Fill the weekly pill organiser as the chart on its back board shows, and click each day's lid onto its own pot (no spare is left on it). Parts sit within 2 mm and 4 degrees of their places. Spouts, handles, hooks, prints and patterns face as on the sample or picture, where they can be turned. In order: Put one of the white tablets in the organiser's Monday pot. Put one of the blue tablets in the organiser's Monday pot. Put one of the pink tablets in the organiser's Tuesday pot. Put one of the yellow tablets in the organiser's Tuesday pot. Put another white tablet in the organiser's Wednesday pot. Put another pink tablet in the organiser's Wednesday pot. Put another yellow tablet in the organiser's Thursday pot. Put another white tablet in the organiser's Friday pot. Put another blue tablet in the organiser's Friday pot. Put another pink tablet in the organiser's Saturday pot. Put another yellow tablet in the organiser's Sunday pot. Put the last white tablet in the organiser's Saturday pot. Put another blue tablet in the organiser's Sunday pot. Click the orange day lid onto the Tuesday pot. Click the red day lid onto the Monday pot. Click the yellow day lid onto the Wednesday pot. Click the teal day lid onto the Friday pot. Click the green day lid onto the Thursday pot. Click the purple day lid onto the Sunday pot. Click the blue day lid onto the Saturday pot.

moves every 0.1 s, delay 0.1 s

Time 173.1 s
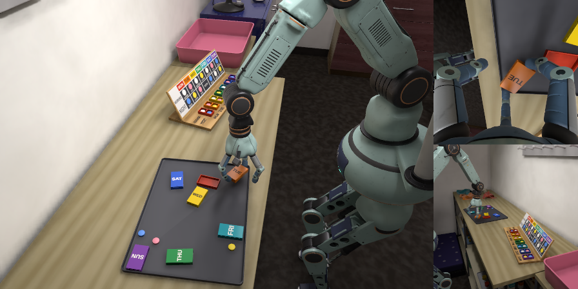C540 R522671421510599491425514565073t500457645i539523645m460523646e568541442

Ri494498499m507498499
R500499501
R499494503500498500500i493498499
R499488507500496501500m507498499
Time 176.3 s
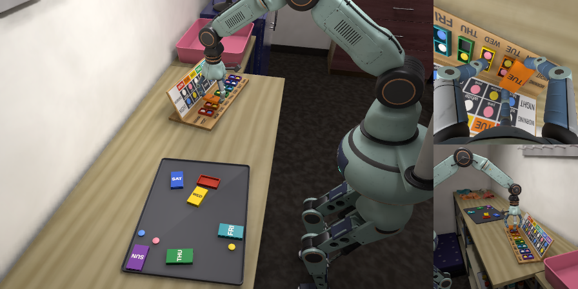C540 R501664527505599509450510414071t500457645i538521646m461522645e563556486

R498511509501495500500
R500509504m515498497
R500505501
hold
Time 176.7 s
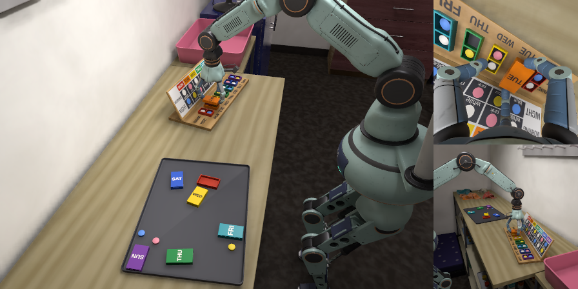C540 R500669532505599510458511410071t500457645i538521645m461522646e561560489

Rm516498497
hold
Ri484498497
R499503499501500500500
R499506498m517498497
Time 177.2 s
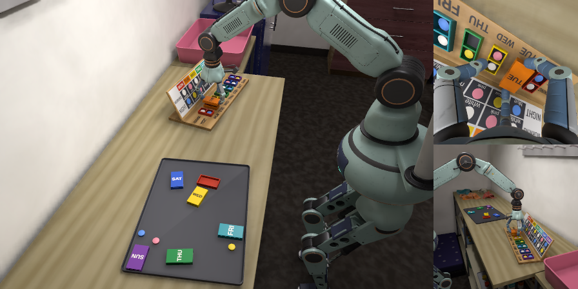C540 R500670532504599510457511410071t500457645i538521645m461522645e561561489

R499506498501500500500
R500506499
R500506500
R500505500t500494501i488502499m512501499
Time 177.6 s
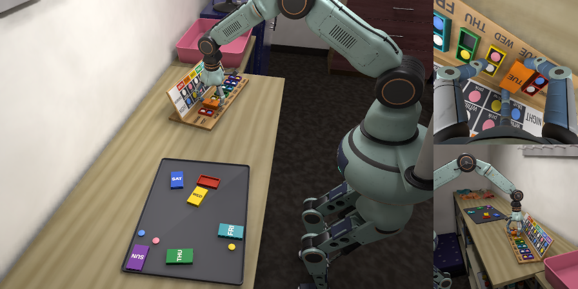C540 R500672531504599511457512410071t500457645i538521645m462522645e560562488

R500503500t500488501i495506500m506505500
Rt500489501i497507501m504506501
Ri498507501m502506501
Ri499506501m501505501
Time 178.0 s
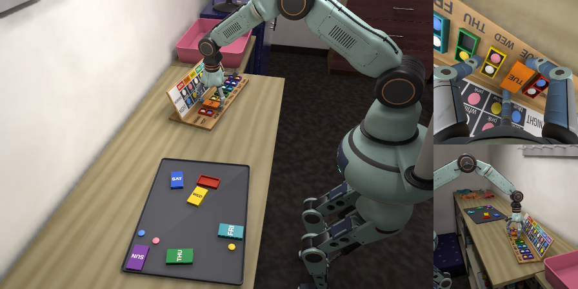C540 R500673531504599512457512410082t500446646i539525646m461525646e560562488

Ri501504500m500504500
Ri502504500m499503500
Ri502503499m498503500
Ri503503499m497503500
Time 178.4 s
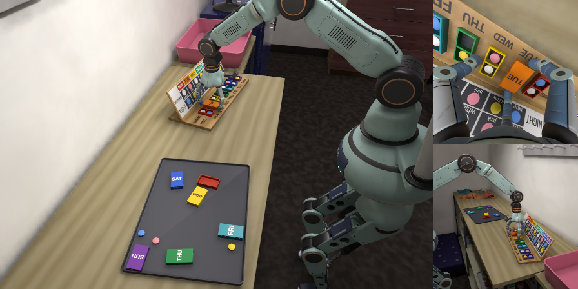C540 R500674531504599512457512410088t500445647i541530647m460530647e560562488

Ri505498500m494498500
R500499500i505496500m494497500
R500495500i504496500
R500491500t500507500i496495500m504495500
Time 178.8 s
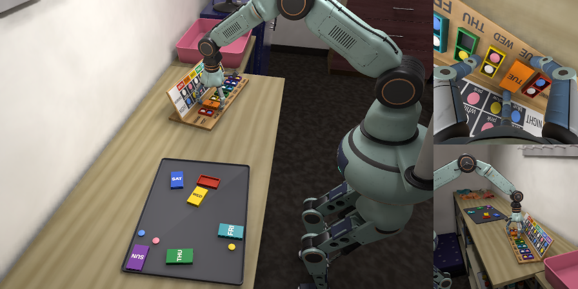C540 R500673531504599512457512410092t500445647i546528647m454528647e560562488

R500490500t500513498i490493498m509493498
R500491500i490494497
R500495500500499499500t500511493i490494492m510494492
Rt500511490i489493488m512493487
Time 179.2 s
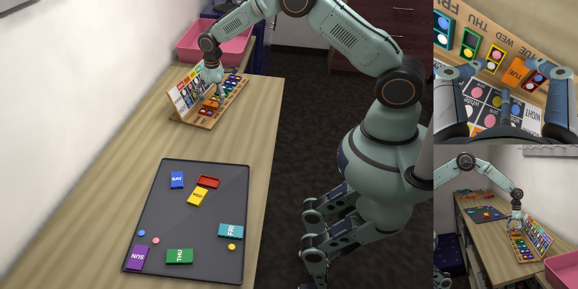C540 R500669531504599512458512410070t500457645i537522644m462522645e561560488

R499502499t500510491i495497496m506497495
R499503499t500506498i496498499m504498500
R499504499500499500500t500497502i498499496m502499496
R499504499t500498500
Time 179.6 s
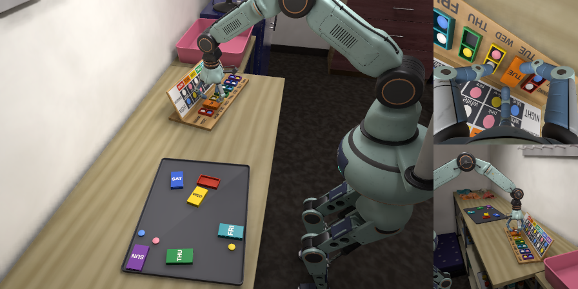C540 R500670531505599512458513410050t500468637i529517638m471517638e560561488

R499505499t500500496i499499496
R500506499t500503497i499499500m500500499
R500507499t500506496i494496497m505497497
R500509500t500501499i499499499m501499499
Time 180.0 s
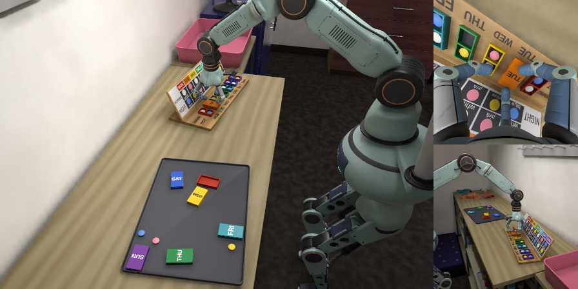C540 R499672530505599512459513410047t500468634i527515633m473516633e560562488

R500512500i501501500m499501501
R500514500t500498500m497502502
R500516500i503502502m497502502
R500522500i503503503m496503503
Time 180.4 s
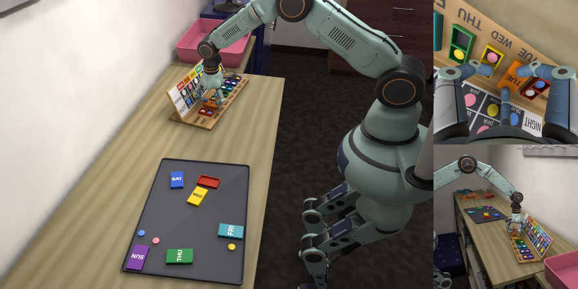C540 R499675530504599512459512410042t500468633i525513629m476513630e559564488

R501524501i503505505
R501525501500500498500m495505507
Ri503507509m495506507
Ri504508510m495507508
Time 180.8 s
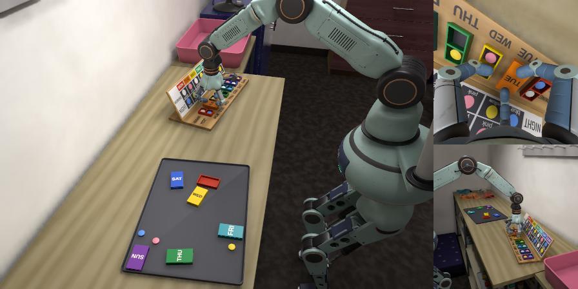C540 R499676530503599510459510409042t500468633i526512626m476512627e558565489

Ri504509511m494508509
Ri504509512m493508510
R501521501i504510513m492509511
R501506501i505511513m491510511
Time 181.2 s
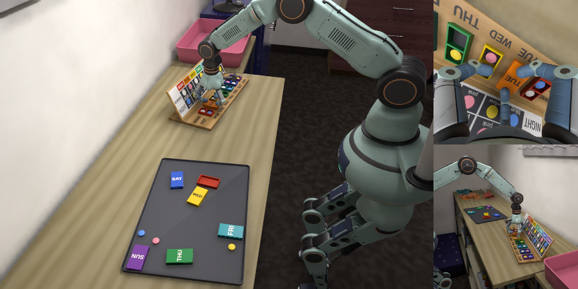C540 R499676530503600509459510409042t500468633i526512627m476512628e558565489

R501491500i506512513m490511512
R500486498i508511510m490510509
R500484495501501500500t500499502i512511509m487509508
R500481489497503502500t500493509i515506508m487505508
